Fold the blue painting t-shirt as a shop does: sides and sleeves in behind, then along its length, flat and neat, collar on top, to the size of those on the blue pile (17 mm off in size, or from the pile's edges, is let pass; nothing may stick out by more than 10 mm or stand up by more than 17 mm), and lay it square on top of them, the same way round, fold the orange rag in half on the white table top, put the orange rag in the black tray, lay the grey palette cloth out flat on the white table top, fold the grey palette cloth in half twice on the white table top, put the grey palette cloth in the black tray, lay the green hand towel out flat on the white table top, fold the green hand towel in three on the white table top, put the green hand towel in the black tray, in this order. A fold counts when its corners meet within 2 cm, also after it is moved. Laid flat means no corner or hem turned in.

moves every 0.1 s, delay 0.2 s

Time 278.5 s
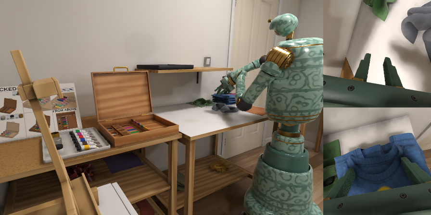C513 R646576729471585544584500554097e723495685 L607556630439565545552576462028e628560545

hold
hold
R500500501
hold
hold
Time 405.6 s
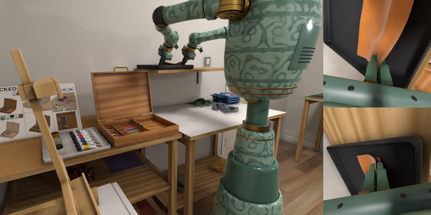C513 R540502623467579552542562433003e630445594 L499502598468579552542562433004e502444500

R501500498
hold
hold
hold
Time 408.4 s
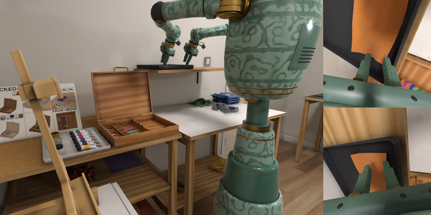C513 R545498616473586543546551427026e631441595 L504498590473586543545551427026e501440497

R501489499491500494500 L501488499491499494500
R500489498492500495500 L501488499492499494500
R500492499495500497500 L501493499495500497500
R500497499498500499500
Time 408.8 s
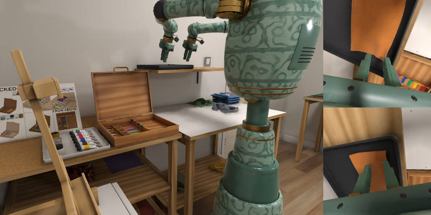C513 R545494616481593531550536421026e628438593 L504493590481593531549536421026e504436502

hold
L500499499500500500500
hold
hold
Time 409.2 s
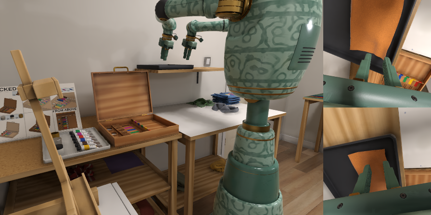C513 R545492616483595526550531419026e626438592 L504492590483595526550531419026e505435504

hold
R501500501
hold
hold
hold
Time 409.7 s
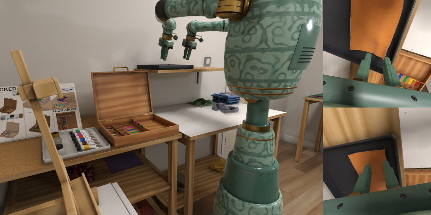C513 R545492616483595526550531419026e626438592 L504492590484595526550531419026e505435504

R504497494e503492502 L499504500495500497497
R507494489e508490504 L497509500491500495500
R509493487 L497511500490500494497
R509494486 L496510500490500494500
R509494486 L496509500489500494497
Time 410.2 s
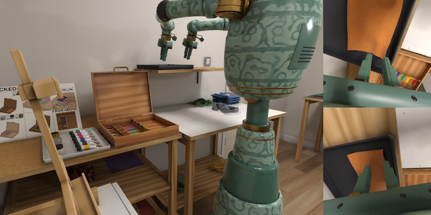C513 R546491614483595526550531419026e628435593 L503494590487597520551524417023e508436507

R508494486 L497509499490500494500
R507495488 L499508499494500496497
R506497490 L499506499
R505498491 L499505499
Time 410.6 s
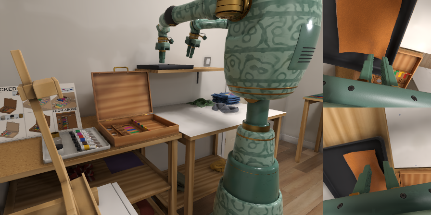C513 R550489608483595527550531419026e632433595 L501498590497600505553506415017e518440516

R505499491 L499505499
R505499491 L500505499
R506498492 L501505500
R506498492 L501505499
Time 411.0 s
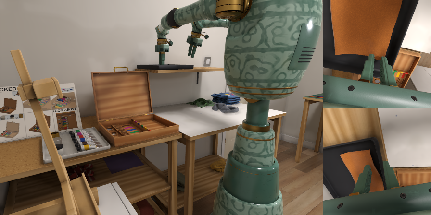C513 R552488604483595526550531419026e634431595 L501501590498600503553503415014e520442518

R505499491 L501505499
R505499490 L500505499
R505499491 L500505500
R506499491 L501505500
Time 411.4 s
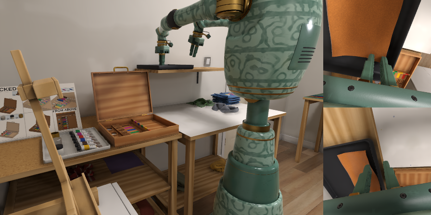C513 R555487601483595527550531419026e636430596 L501503590498600503553503415014e520444518

R506498491 L501505499500500500497
R506498491 L500503499500500500496
R505499490 L500501499
R504500494 L501499499500500500503
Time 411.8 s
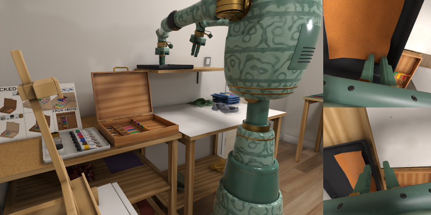C513 R557487597483595527550531419026e637429596 L502506590498600503553503415011e520445518

R502500498
L500499500
hold
hold
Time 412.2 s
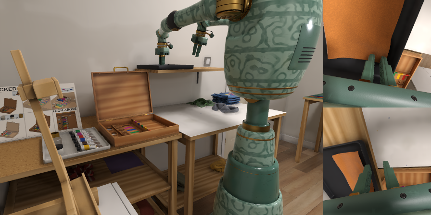C513 R558487595483595527550531419026e638428597 L501506589498600503553503415013e520445518

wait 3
R500499499
hold
R500499499
hold
hold
L502491499502500501500
L503482499503500502500
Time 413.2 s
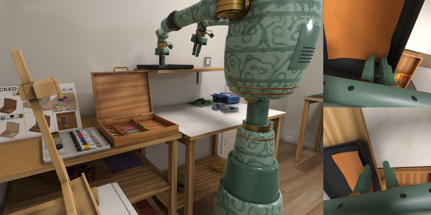C513 R558487595484595526550531419026e638428596 L501506589498600503553503415013e520445518

L503477498504500503500
L503478498504500503500e486484487
L505481497506500504500e483482483
L506484495509500505500e478485477
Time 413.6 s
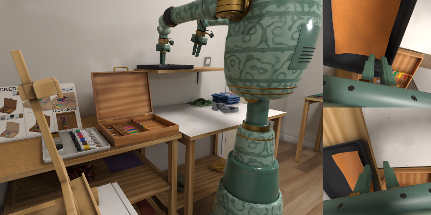C513 R558487595484595526550531419026e638428596 L502499589495600508552509415013e515441514

L506485493510500505500
L506487492509500505500
L505490496506500503500
hold
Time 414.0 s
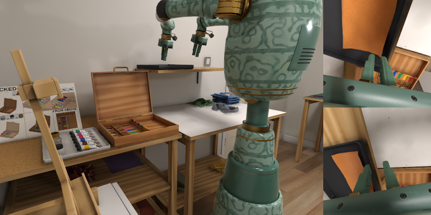C513 R558487595484595526550531419026e638429597 L505492587487597520551524418013e507435505

hold
R500500500
R502500499500500500514 L502500497500500500528
R511501497499499499500 L511500485499500500500
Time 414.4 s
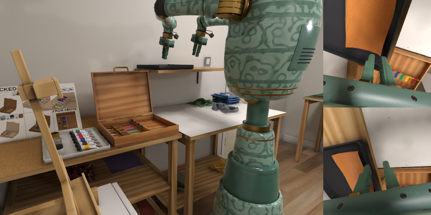C513 R558487595484595526550531419026e638429596 L506491587485596524551528419013e504433502

R521503495498499499500 L520500473498499499500
R526504494498499499500 L525500467
R527504494498499498500 L526501466498498499500
R526504494497499498500 L526501466
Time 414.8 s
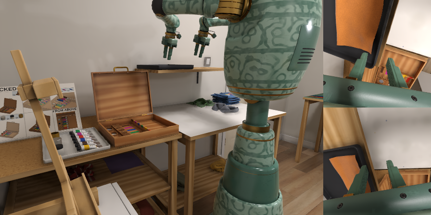C513 R564488593484596525552529419040e642429598 L511491579486596522552526419041e502432498

R525505494497498498500 L525501467498499498500
R526505494497498498500 L526501467497499498500
R527505495498499498500 L526501466497498498500
R527504495498499498500 L526501466498498499500
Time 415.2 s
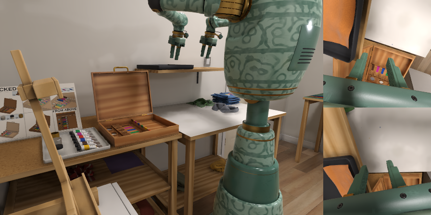C513 R575490591486597521554525420040e651429600 L522491565487597520554524419041e498429491

R524504495498499498500 L524501469498499499500
R515502496498499499500 L515500480498499499500
L505500492
R500500500
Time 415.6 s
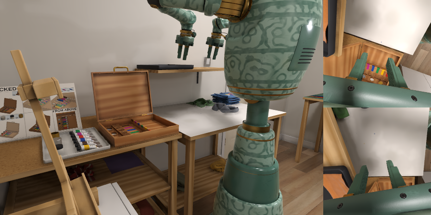C513 R586492589488598518556522420040e660430602 L532492553488598518556522420041e496425486

hold
hold
hold
B500499500
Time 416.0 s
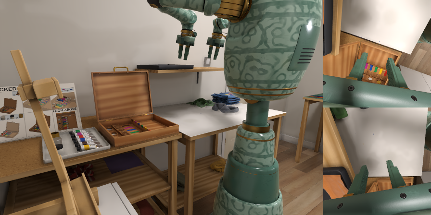C513 R586492589488598517556521420040e661430602 L533492552488598517556521420041e496425486

B499494499
L501500500 B498487499
B498481499
B497475498
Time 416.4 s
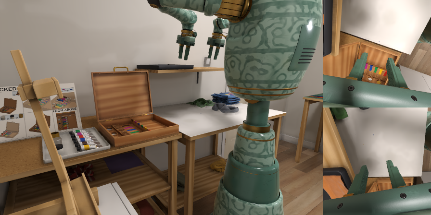C513 R587492590488598517556521420040e662430602 L534492552488598517556521420041e497425486

B496469497
B496463497
B495458496
B495455496
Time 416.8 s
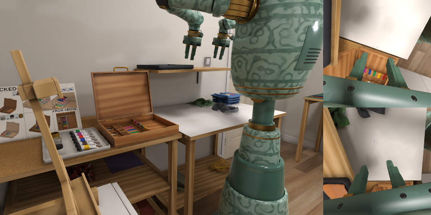C513 R598492595488598517555521419040e672430607 L545492558488598517556521419041e506425492

B494452496
B494450495
B493448495
B494448495
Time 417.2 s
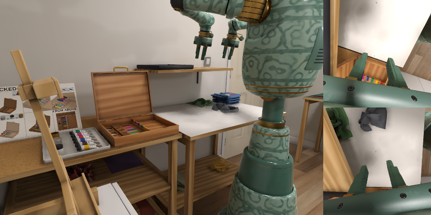C513 R617492605488598517554521419040e690430615 L564492569488598517555521419041e523425502

B494447496
B494449496
B494451496
B494455496
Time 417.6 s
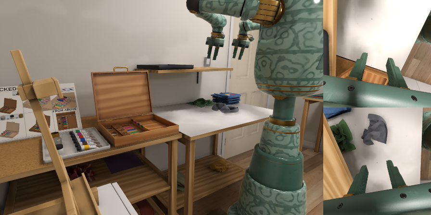C513 R639492616488598517553521418040e712430625 L585492580489598517553521418041e543425514

B495458496
B495462496
B496468497
B497473498
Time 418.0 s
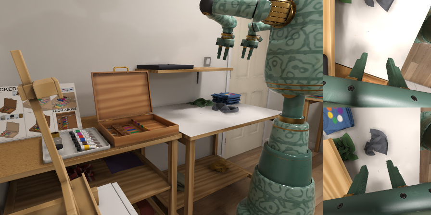C513 R658492625489598517552521417040e732430633 L603492590489598517552521417041e562425525

B498479498
B498485499
B499492499
hold
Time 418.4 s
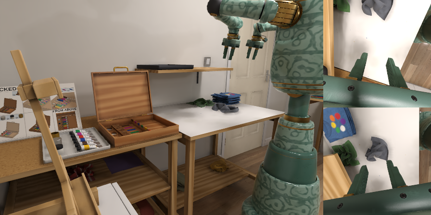C513 R668492630489598517552521417040e743430638 L614492595489598517552521417041e573425531

hold
hold
hold
hold
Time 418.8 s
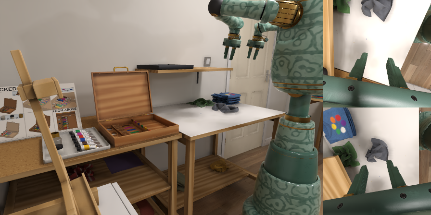C513 R669492630489598518552521417040e746430639 L614492595489598517552521417041e575425532

hold
R500503499 L500503499
R499508499e500507501 L499508499e500509501
R500513500e500513501 L500514500e499515501
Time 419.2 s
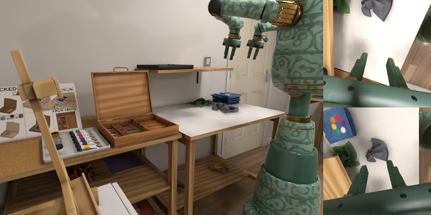C513 R670492630489598518552521417040e745430639 L615492596489598518552521417041e574425532

R500518500e500518501 L500518500e499520501
R500522500e499521502 L501522500e498522501
R500528500e499524503 L500527500e498525502
R500526500e499523503 L500525500e498524502
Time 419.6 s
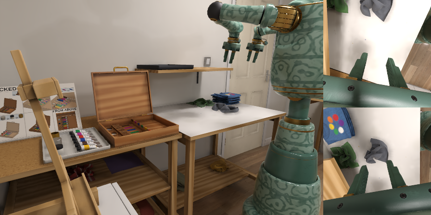C513 R669499630489598518552521417040e745435639 L614499596489598517552521417041e574431532

R501523499e499522503 L500522500e498524502
R501520499e500521503 L500520500e498522502
R500519500e499519502 L501519499e498520502
R500518500e499517502 L501518499e499519503
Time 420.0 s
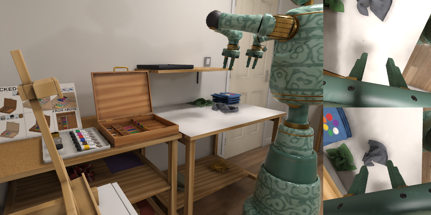C513 R669510630489598518552521417040e745445640 L614510596489598517552521417041e573441533

R500518499e499518503 L500518500e498518502
R500516500e499517502 L500517500e498516501
R500519500e499519503 L500520500e498520502
R501522499e499521504 L500522499e497523503
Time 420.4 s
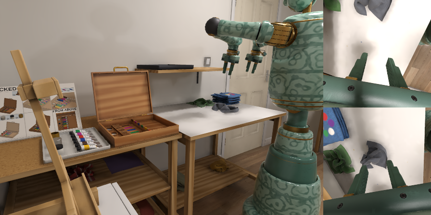C513 R669518630489598518552521417040e744453641 L614518596489598517552521417041e572450534

R500523500e499522504 L500522500e497523503
R500521500e498521504 L500521500e497522503
R500522499e498522504 L500523499e496524504
R500522499e498521504 L500521499e496521504
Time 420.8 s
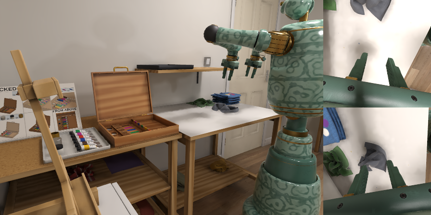C513 R669527630489598518552521417040e744462643 L614527596489598517552521417041e571459535

R500521500e498520504 L500520500e497520504
R501520500e499520504 L501520500e496520504
R501518499e499518504 L501518499e496519503
R500514499e498516504 L500514499e497517503
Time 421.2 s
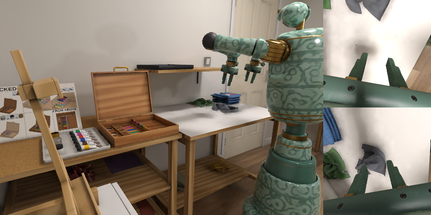C513 R669537630489598518552521417040e743471644 L614537596489598517552521417041e570468536

R500508499 L500509499
hold
hold
L501500499
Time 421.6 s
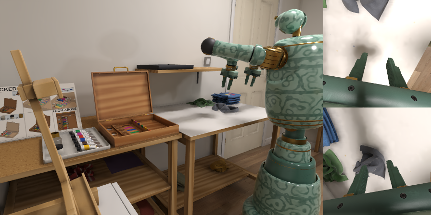C513 R669542630489598518552521417040e743477646 L614542596489598518552521417041e568475537

hold
hold
hold
B503500500
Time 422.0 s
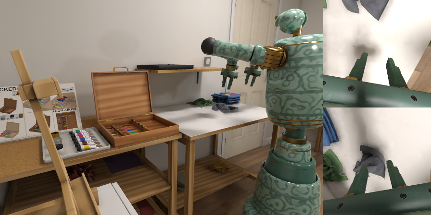C513 R669542630489598518552521417040e743477646 L614542596489598517552521417041e569475537

B509500500
B515500500
B519500500
B520500500
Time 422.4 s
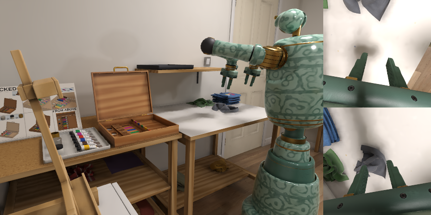C513 R668542631489598518552521417040e742477647 L613541597489598518552521417041e568475539

B519500500
B517500500
B512500500
B506500500
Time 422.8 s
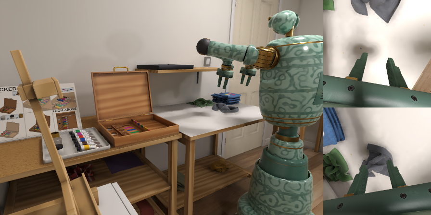C513 R664542639489598518552521417040e738477654 L609542605489598517552521417041e563475546

hold
hold
hold
hold
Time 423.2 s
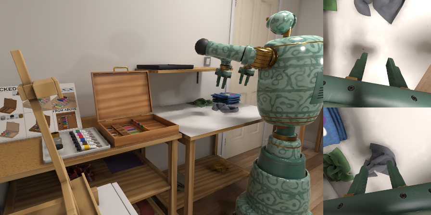C513 R663542641489598518552521417040e736477657 L607542607489598517552521417041e562475548

R489510492498500499500 L492505496500500497500
R478519482497500498500 L485510491501501495500
R472523478496500497500 L479512488501501494500
R472523479496500498500 L480512488501501494500
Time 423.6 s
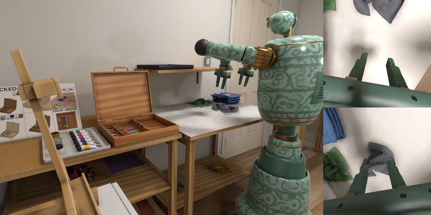C513 R660545639490598516552519417040e733478657 L606543606491598518552519417041e561476547

R474523480496500498500 L481512489501501494500
R474523480496500498500 L482512489501501494500
R473523479496500498500 L481511490502501494500
R473524479496500498500 L481512491501501494500
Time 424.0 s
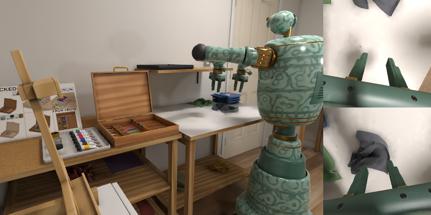C513 R648555630494599510553512416040e717483656 L597548601501598519552516416041e555484534

R475526483497500498500 L484515496500501495500
R477529487497500499500 L487518503499500496500
R478531489497500499500 L489519507499500497500
R478531489498500499500 L489519507499500498500
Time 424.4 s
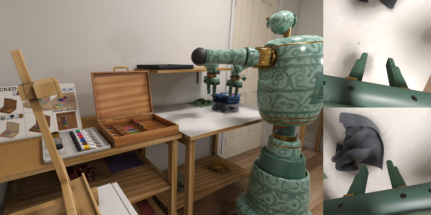C513 R637566622498600505553505415040e702491651 L589554598509598520552513416041e553489523

R478530488498500499500 L489519506499500498500
R480528489498500500500 L490517506499500498500
R487518494 L493510504
hold
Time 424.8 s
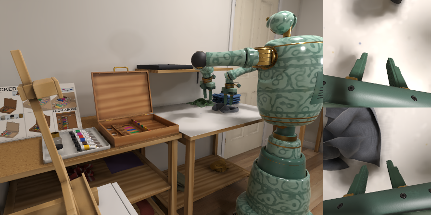C513 R627579616500600501553501415040e692501645 L584563601513597518553509415041e553494525

R500499500500500500500
R501499500
hold
hold
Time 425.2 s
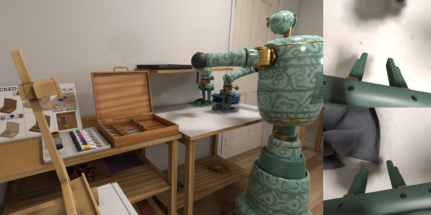C513 R625582615500600500553500415040e689505642 L583564602513597518553508415041e553495525

hold
hold
R501500500
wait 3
R500506500
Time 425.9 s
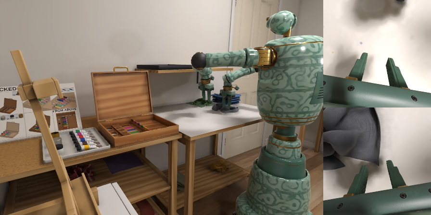C513 R625582616500600500553500415040e689505642 L583564602513597518553509415041e553495525

R500513500
R500517500
R501517500
R501517501
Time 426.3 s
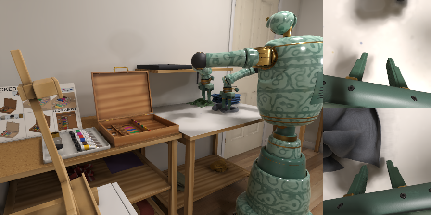C513 R625586616500600500553500415040e689507642 L583564602513597518553509415041e553495525

R500515500
R500510500
hold
hold
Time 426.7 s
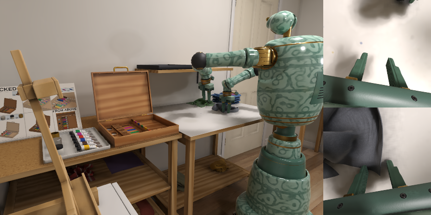C513 R625593616500600500553500415040e689512640 L583564602513597518553509415041e553495525

hold
R500499500500500500495
hold
R500499500500500500495
hold
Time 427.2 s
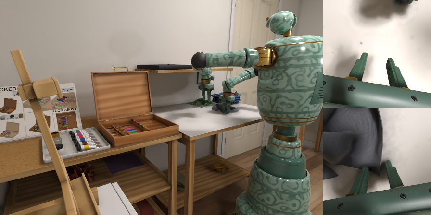C513 R625593616500600500553500415035e689513640 L583564602513597518553509415041e553495525

R500499500500500500495
hold
R500500499500500501495
hold
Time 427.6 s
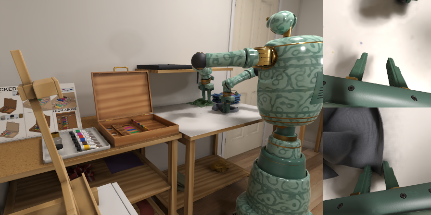C513 R625593616500600500553500415025e689513640 L583564602513597518553509415041e553495525

R501500500500500500495
hold
R500499500500500500496
hold
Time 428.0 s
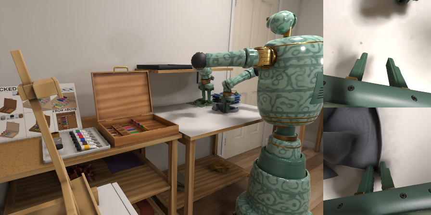C513 R625593616500600500553500415015e689513640 L583564602513597518553509415041e553495525

R500499500500500500497
hold
R501500500500500500497
hold
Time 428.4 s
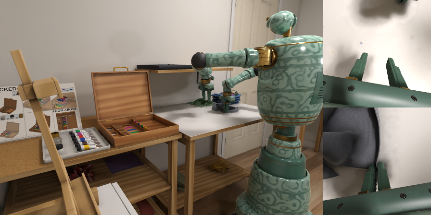C513 R625593616500600500553500415005e689513640 L583564602513597518553509415041e553495525

hold
hold
hold
R500500500500500500505
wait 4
